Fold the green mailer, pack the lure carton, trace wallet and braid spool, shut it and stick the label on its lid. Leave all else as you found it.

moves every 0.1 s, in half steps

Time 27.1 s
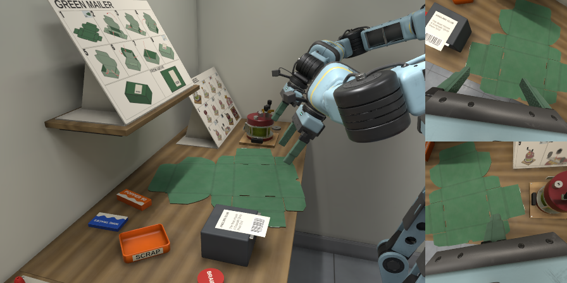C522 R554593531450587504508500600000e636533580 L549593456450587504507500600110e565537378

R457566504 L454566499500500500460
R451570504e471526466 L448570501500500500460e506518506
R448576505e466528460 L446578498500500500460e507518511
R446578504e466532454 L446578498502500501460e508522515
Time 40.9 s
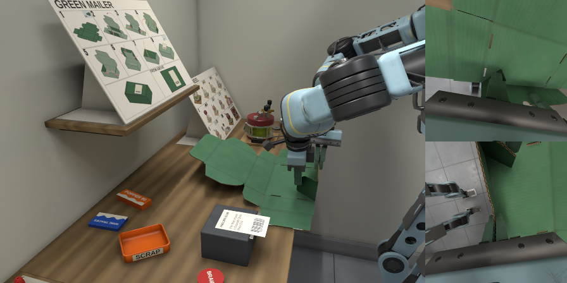C522 R586622491491598481405498530003e622540565 L562620464509598515529483594000e562532390

L466422446510496530512
L466440448513500525500
L458472452514504515521
L442502463522510503500
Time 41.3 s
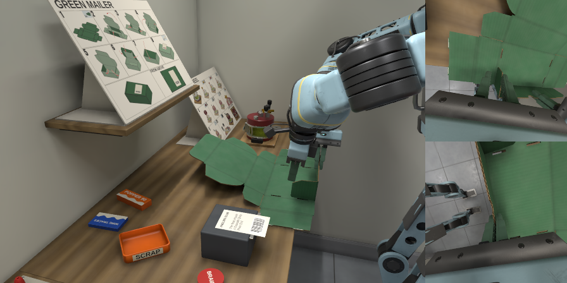C522 R586622491491598481405497530003e622540565 L554610453495597525533478592023e562523373

L427518473531516495507
L418528481533518495500
L417528491530516497500
L420534503524514497500
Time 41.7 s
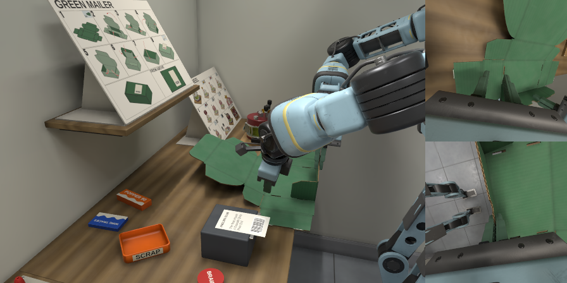C522 R586622491491598481405497530003e622540565 L537616450502589546542457580030e566528365

L420548515513508498500
L428560524
L448558526
L472544525500502500500
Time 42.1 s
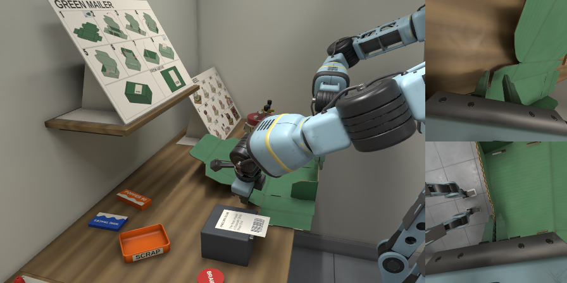C522 R586622491491598481405497530003e622540565 L524626453504587550543454577030e567540377

L496520528499504498500
L514498529494504494496
L522478523486504491500
L528468519478502491491
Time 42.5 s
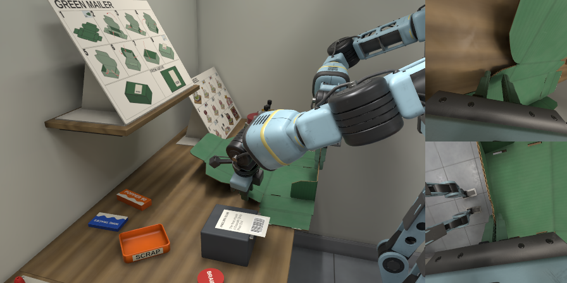C522 R586622491492598481405498531003e622540565 L525627458509589545543456578026e566541384

L532470525469500491500
L533478529461496490500
L530486532457492491500
R499500498 L524494532455490490494
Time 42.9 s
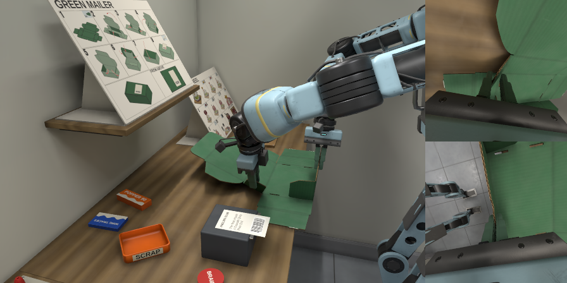C522 R586622491492598481405498531004e622540565 L530622464514597521538475589018e562533396

L513500525459490490500
L510506516466492489500
L503506509471492491500
L504504507479494494500
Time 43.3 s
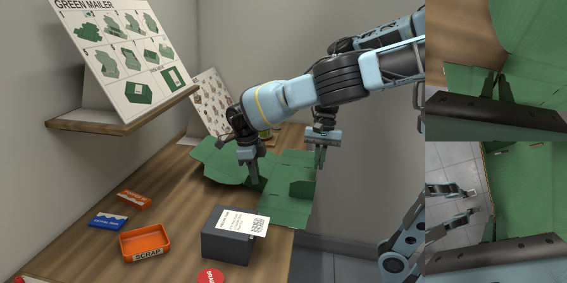C522 R586622491491598481405498531004e622540565 L532622468522597496530497595012e566534417

L503502505489498496500
hold
hold
hold
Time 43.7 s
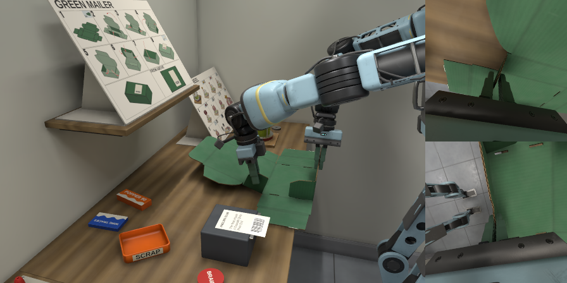C522 R586622491491598481405498531004e622540565 L532622468523597493530500595012e568535422

L496502511500506500500
L496500520501510502488
L501500517
L498500506
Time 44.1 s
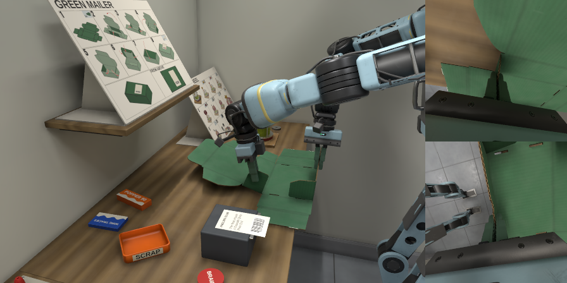C522 R585622491491598481405497531004e622540565 L532622471522597492534500594002e570536426

L499500502500502500500
L499500502
R500502500499500498500 L500498500502500507500
R499502502 L504496499505500516500
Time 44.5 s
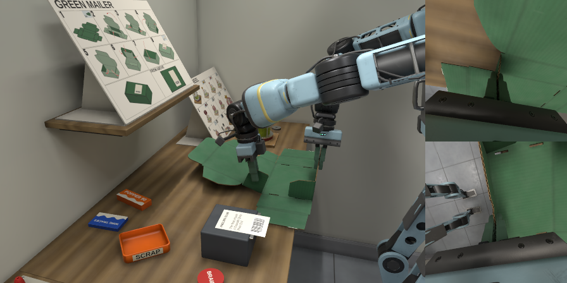C522 R585622491491598481405498532004e622540565 L532622471518598493535501594002e570536425

R498500501499500498500 L507496496509500519500e462464432
R498500501499500496500 L511496493509500524500
R497500503499502496500 L512496493510500530500
R498502506499504496500 L515496492512500535500
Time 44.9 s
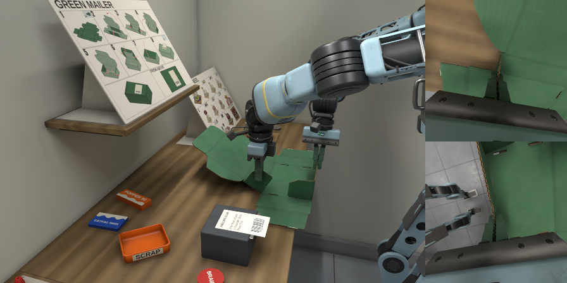C522 R585622491493598480406500533003e622540565 L534621470501600499534501594002e562527411

R498502506 L517498491514502542500
R499500504499502496500 L520500489515502546500
R499500502 L522502488515502546500e491476481
L522504490516502545500e498498487
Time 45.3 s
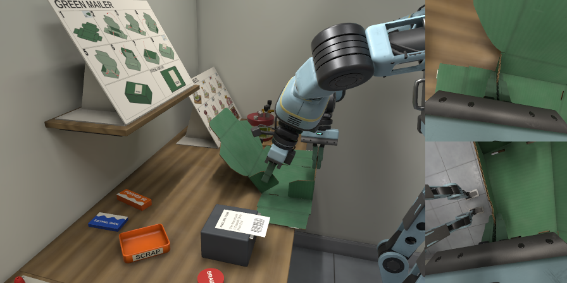C522 R584622492495598480406502534003e622540565 L539621468465593513534500594002e560521402

L519506491516502545500e503526484
L519508491515500546500e510554480
L519512491518500551500e520580477
L519514493519500554500e533604468
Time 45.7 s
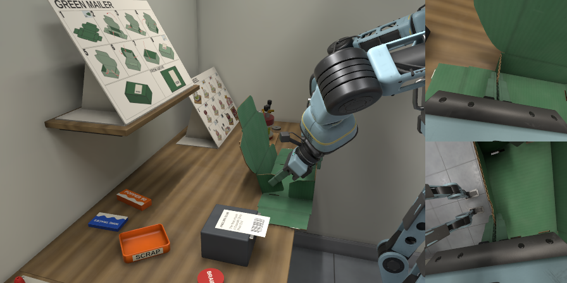C522 R584622492495598480406502534003e622540565 L544622467435572525535500594002e562531397

L514514494516500545500e538598470
L509512497510500530500e531568482
L503510497501500517500
L501510498497498510500
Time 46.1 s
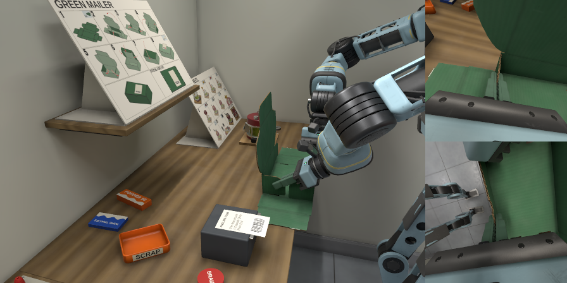C522 R585623492495598480406502534003e622540565 L546624466423556529535500594002e567545393

L501510498496498507500
R498500499500502500515
R496498501499502502500
R495494503501500502515 L499510498496500505500
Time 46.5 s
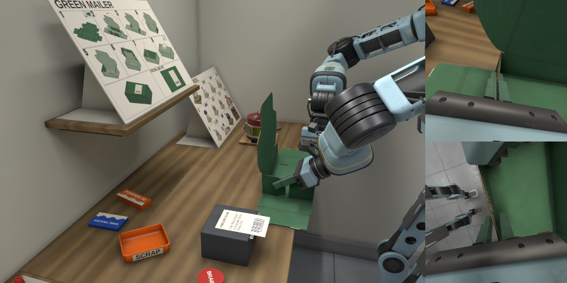C522 R584622492493598480406501535024e622540565 L546624466422556528535501594002e568546394

R501476504501500502500
R506452506
R509440513501504502500
R511446520501506504493
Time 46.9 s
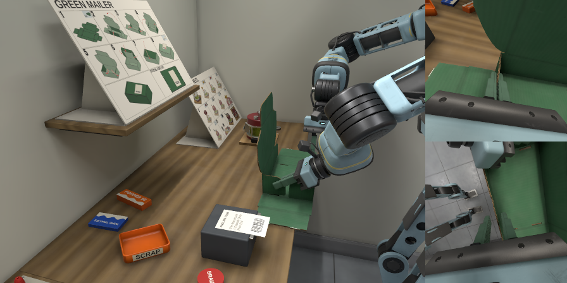C522 R585612494491598481407498536024e623536568 L546624466422556528535501594002e568546394

R504458528500522506500
R497470539498544506491e530486532
R491478550496562507500
R485482556495572511500
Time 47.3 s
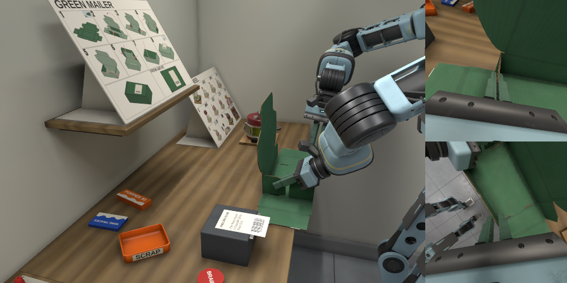C522 R585606503479597485425495566012e630533576 L546624466422556528535501594002e568546394

R485488556494570513500
R484490554491564514496
R484494554489558515500
R481498555486552517500
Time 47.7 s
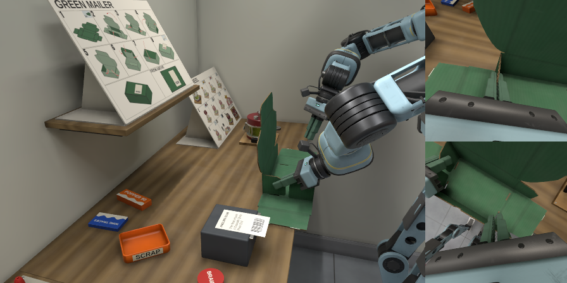C522 R581604515464593491464494593007e640536582 L546624466422556528535501594002e568546394

R477498554483550520500e551508524
R475498555480550523493e552508522
R475498553482546524500
R478498552483544522500
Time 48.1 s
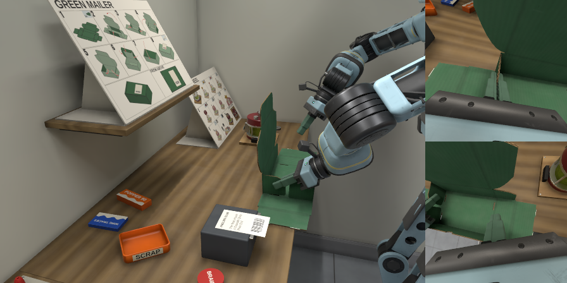C522 R577604525449586495495503600000e651538586 L546624466422556528535501594002e568546394

R480498544484538518500
R483498535487530515500
R489500522493518510500
R495500509497508503500
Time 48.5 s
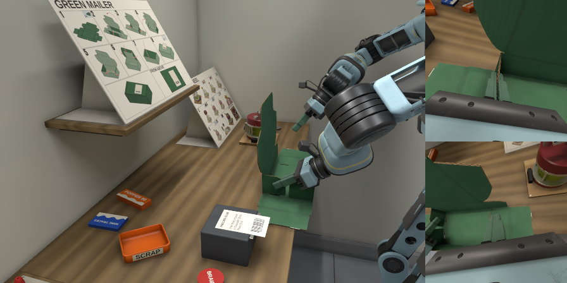C522 R573604533439579500516513598000e657540587 L546624466422555528535501594002e568546394

hold
hold
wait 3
R499500498
hold
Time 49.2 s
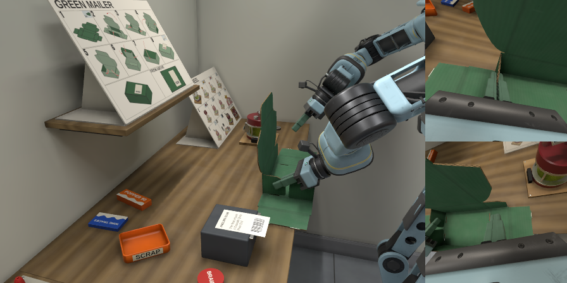C522 R573603533439579500517513598000e657540587 L546624466422555528535501594002e568546394

hold
R473508513495506509500
R446516527491510516500
R436522533490512518500
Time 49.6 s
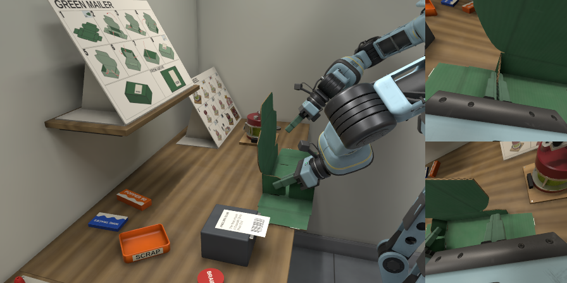C522 R566606536433574500520518596000e657542586 L546624466422555528535501594002e568546394

R436524531493510517500e488518486
R447530522496506513500e482518484
R456536514500502508500
R467544505
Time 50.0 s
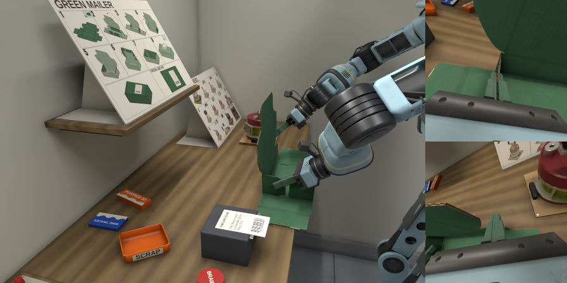C522 R555613540428569501522523595000e653547582 L546624466422556528535501594002e568546394

R470544503503502503500
R477538501
R488528498
R511516497503500497500
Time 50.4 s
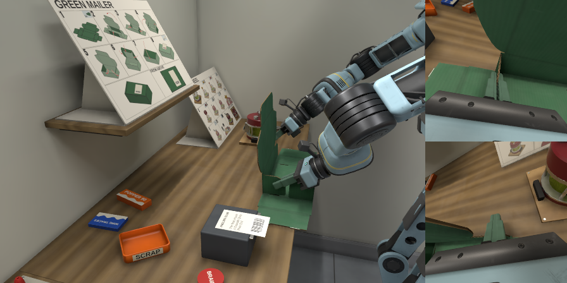C522 R552620540427568502523521595000e650552578 L546624466422556528535501594002e568546394

R535510496505502491500
R552508489503502482500
R561514479501502475500
R562522467497500468500e490486505
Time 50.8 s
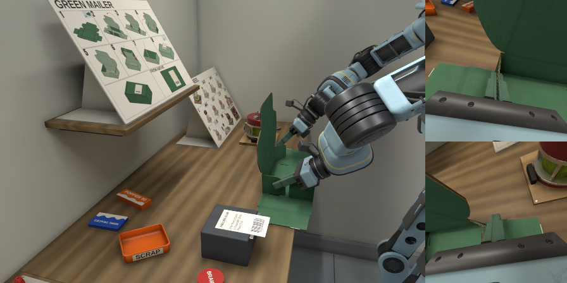C522 R563622537437578504527516595000e652551579 L546624466422556528535501594002e568546394

R554526454493498462500
R535522440491498468500
R516524427492498477500
R493522427496498486500
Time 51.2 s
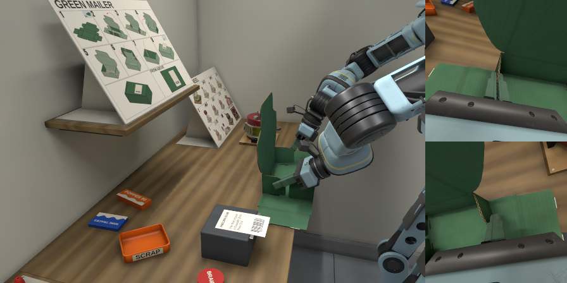C522 R569625524454589499528516595000e646551577 L546624466422556528535501594002e568546394

R479526431e451524454
R462526438
R445506448
R443502466
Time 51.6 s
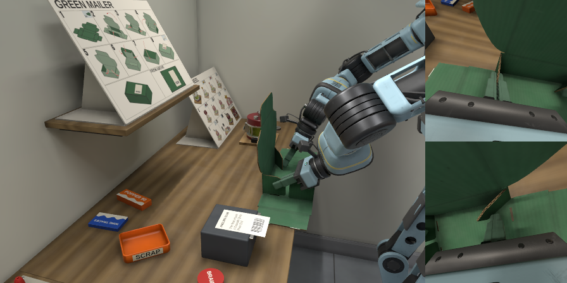C522 R561630511456590499529515595000e636556566 L546624466422556528535501594002e568546394

R448500484
R466498496
R489496501
R514488509
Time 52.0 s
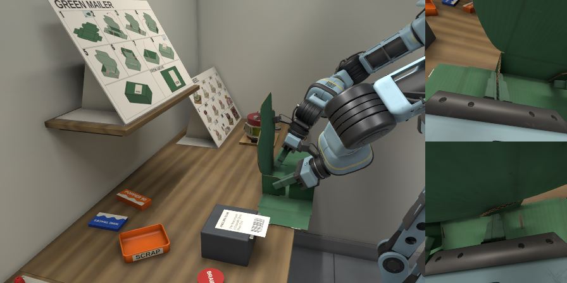C522 R555629510456590499528515595000e631556562 L546624466422556528534501594002e568546394

R537480516
R556468521e536482547
R565456526
R568442531497500497500
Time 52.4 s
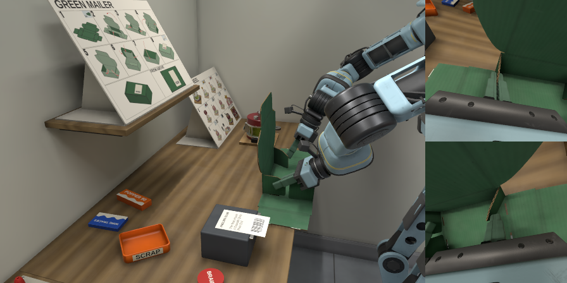C522 R566622514455589499528515595000e638552571 L546624466422555528535501594002e568546394

R570436532496500493500
R574448531497498491500
R583472530497498491500
R596490527497498491500e564472543
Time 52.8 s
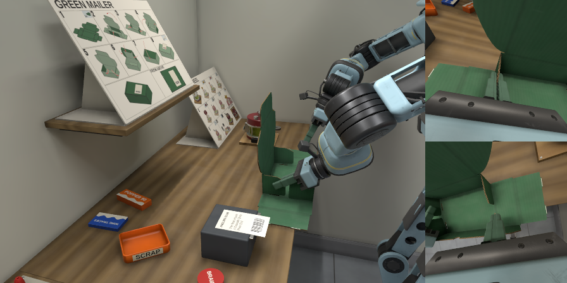C522 R585611522461592496529516594000e650545582 L546624466422556528535501594002e568546394

R602502523497498491500e566472537
R588512512498500493500
R567528500497500495500
R538564493
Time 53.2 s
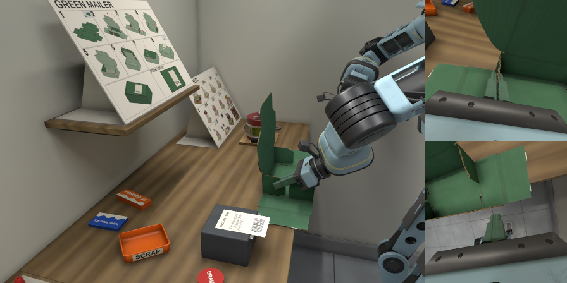C522 R602615524465593494529517594000e662542588 L546624466422555528535501594002e568546394

R507588496501500498500
R476574503
R450542514499500498500
R432518517497498491500e449494489
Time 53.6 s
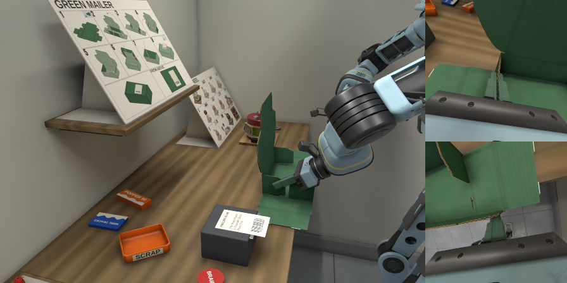C522 R596629525467594493529517594000e660549584 L546624466422555528535501594002e568546394

R427506513493498481500
R426500494491498474500
R432498471490498470500
R445498448490496470500
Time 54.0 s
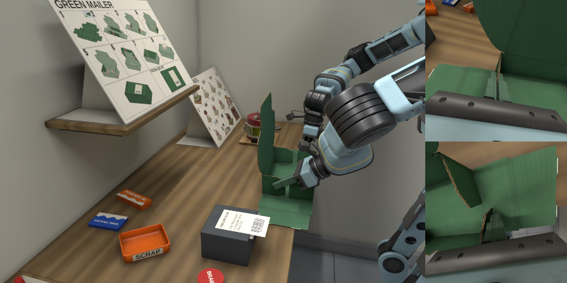C522 R581629522486598487531517594000e644547578 L546624466422556528534501594002e568546394

R462498432490498472500
R484500422491498476500
R499500422495498484500e453512454
R520504435497500491500e475510472
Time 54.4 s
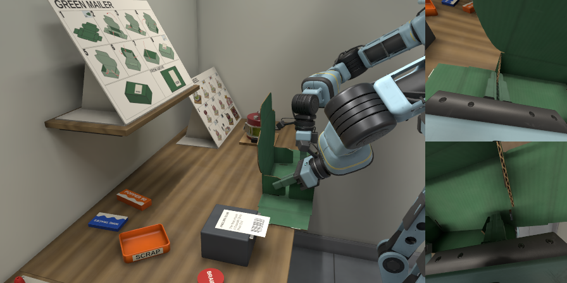C522 R578629508501598482531517593000e631550567 L546624466422556528535501594002e568546394

R532504451
R525502474
R508500494
R486490517501500502500
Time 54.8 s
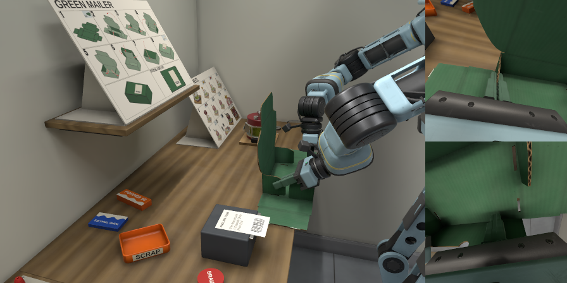C522 R582629501502598481532517593000e631551565 L546624466422555529535501594002e568546394

R474476536503500505500
R474460551503500509500 L499510498
R482448557504500514500
R496430560508502523500
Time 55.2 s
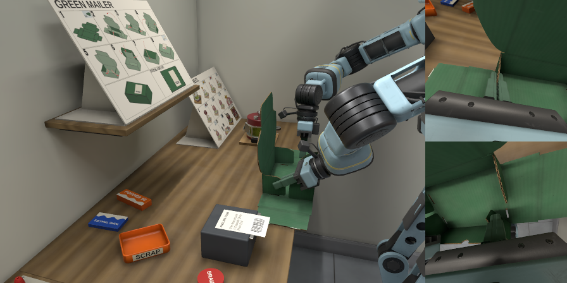C522 R577619512493598484531517594000e633546571 L546624466422555529535501594002e568546394

R511422560510504528513
R521442561513504533500
R527476563516504536522
R539506558521504540500e577498536
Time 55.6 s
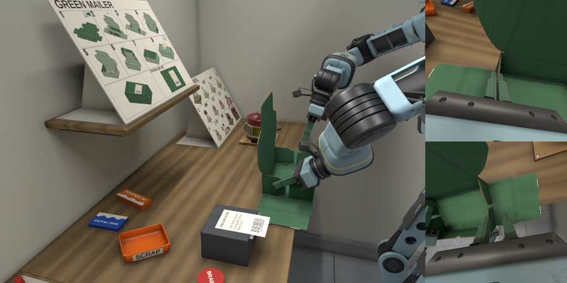C522 R582609526467594495529515594025e647540583 L546624466422555529535501594002e568546394

R547520552527506542500e576510525
R554530548529506540515
R557534547528506540500
R559538545526506537500
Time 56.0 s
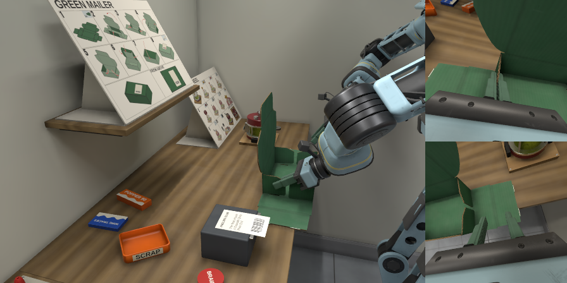C522 R594616536441580515531505595040e664544587 L546624466422555529535501594002e568546394

R557540547521504527500
R552546547516502517500
R544554547508502509500e539498503
R539560543e527498502
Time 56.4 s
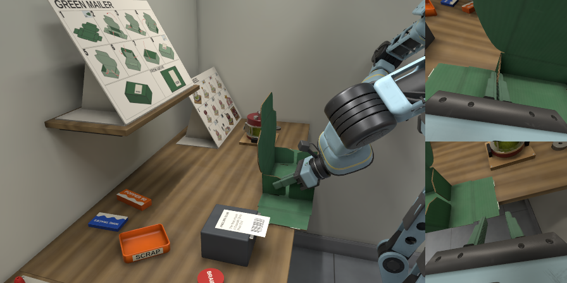C522 R604625544433571523532500595040e675546588 L546624466422555529535501594002e568546394

R530556538e521500500
R524548530e515504498
R512524516e506502500
R505508506
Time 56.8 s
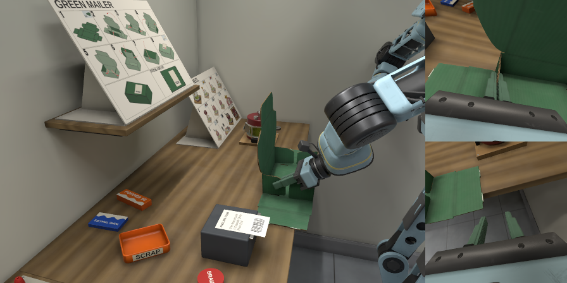C522 R610634551433571523532500595040e679546588 L546624466422555529535501594002e568546394

hold
hold
R477524508
R458544514
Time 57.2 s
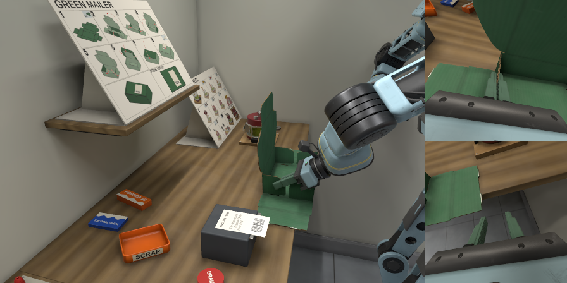C522 R607637552433571523532500595040e678547587 L546624466422555529535501594002e568546394

R456542514
R466520508498498501504
R479470500493496504500
R488424490486494504508e516448530
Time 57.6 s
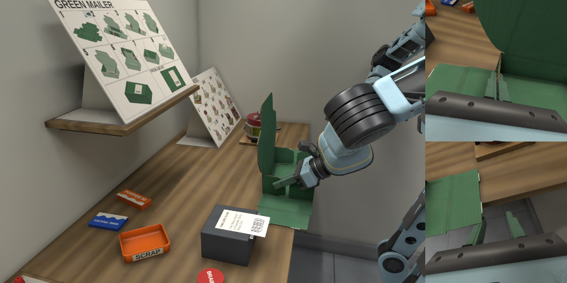C522 R600636553432570519531504595050e675549586 L546624466422555529535501594002e568546393

R489408476482492505500e518440531
R485416462477490506505e516452524
R478428447475488505500e508466515
R476440436472488502507e497478510
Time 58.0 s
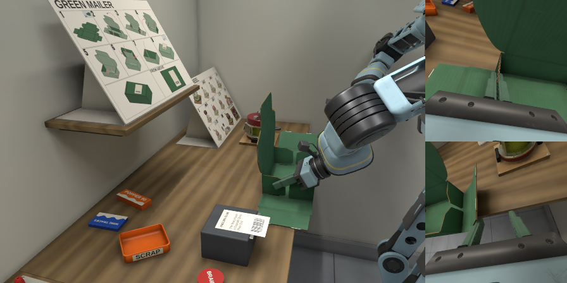C522 R598621546429570505524518595055e678539591 L546624466422556528534501594002e568546394

R470448426470488501500e484488504
R468460421469486499504
R456462432472488496500
R441464455479490494500
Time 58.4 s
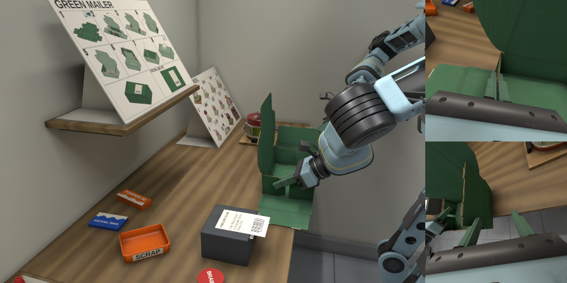C522 R589610529431570481516540590066e673537592 L546624466422556528534501594002e568546394

R421472491489494495500
R413484517500500492500
R426490517514504490500e426484490
R448494501524508489503e422494482
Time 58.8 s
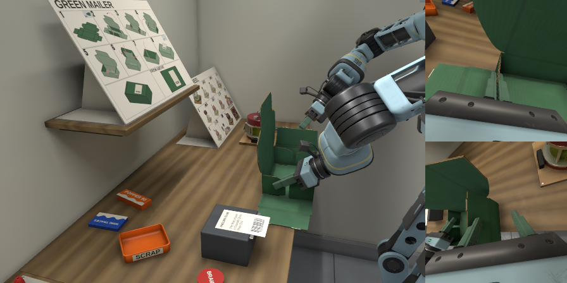C522 R575607530435574482517538591066e659534590 L546624466422556528534501594002e568546394

R466500475533512487503e412512467
R479506454540514487500e399528446
R485518447539514489500
R487530452534512492500
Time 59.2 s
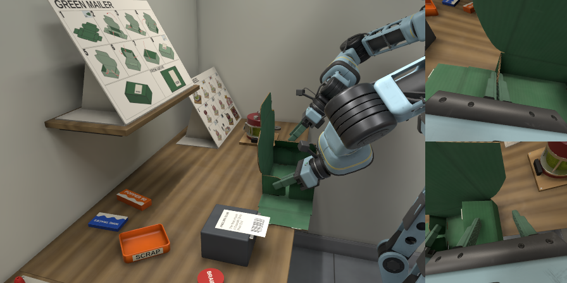C522 R569609522442581511529508595069e639538580 L546624466422556528534501594002e568546394

R492546464521508494500
R496558480509504497497
R500568494503502497500e489530474
R501568502500500494496
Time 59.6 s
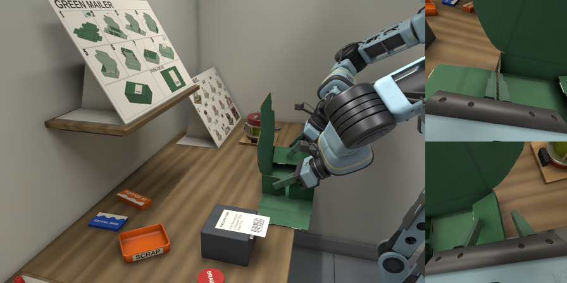C522 R568621518445581518532500595062e632546571 L546624466422556528534501594002e568546394

R500562508499500491500
R500552515497500491478
R500530513
R500508508500500500478
